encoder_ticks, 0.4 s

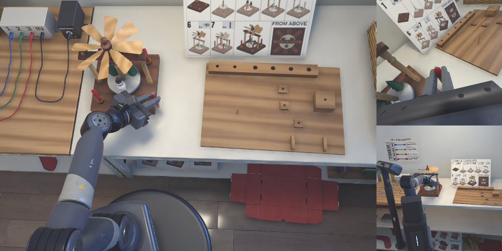R joints 19 -5 112 -60 40 77, 394 -244 144, 43 -73 -53, -86 -51 1, 12. Torso joints 273. Base. Camera -93 -292 1156, 34 -3 -94, -27 -96 -7
2262,1993,3319,1370,2503,2923,12,273,0,0,2048

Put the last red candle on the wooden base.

2160,2041,3316,1322,2515,3002,7,273,0,0,2048
